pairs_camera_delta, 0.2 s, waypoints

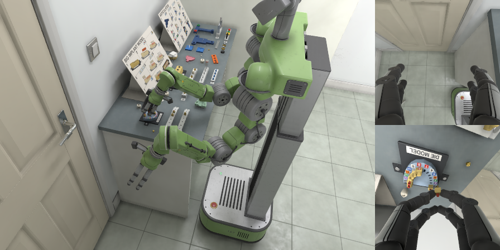R -218 -77 1467, -52 60 60, 2 71 -70, 7, tips 18 -10 147, 18 12 147, -18 5 145, -18 -5 145. L -180 173 1089, -47 52 71, 26 -68 68, 126, tips 18 74 147, 18 -74 147, -18 -74 147, -18 74 147. Base. Camera 1085, 3 -70 -71

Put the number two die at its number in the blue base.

R: position x=-10 y=+0 z=+4 rotation rx=-0.2 ry=+2.8 rz=+3.5 grip=-7 thumb thumb_x=+0 thumb_y=+15 thumb_z=-7 index index_x=+0 index_y=-22 index_z=-11 middle middle_x=+0 middle_y=-17 middle_z=-9 ring ring_x=+0 ring_y=+17 ring_z=-9 | L: position x=+0 y=+0 z=+0 | base forward=+0 left=+0 turn_left=+0.0
